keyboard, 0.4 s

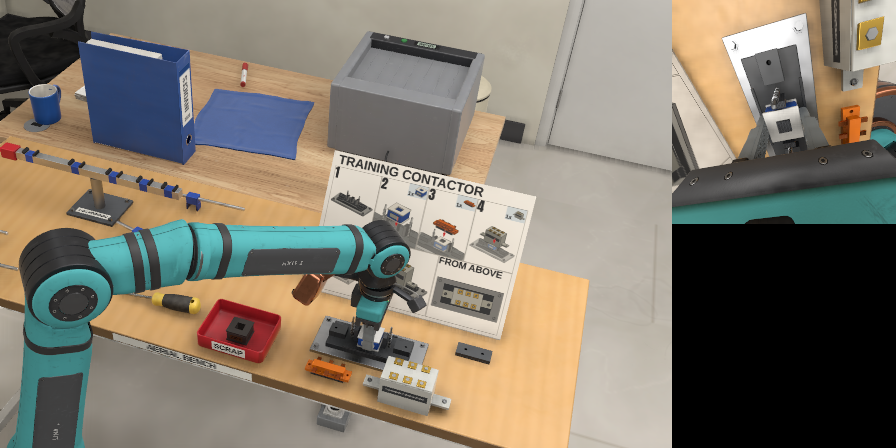R 137 1189 1128, 0 100 0, -31 0 -95, 42. Camera 1230, 4 63 78, 100 -6 0

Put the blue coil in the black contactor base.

> r5 z11
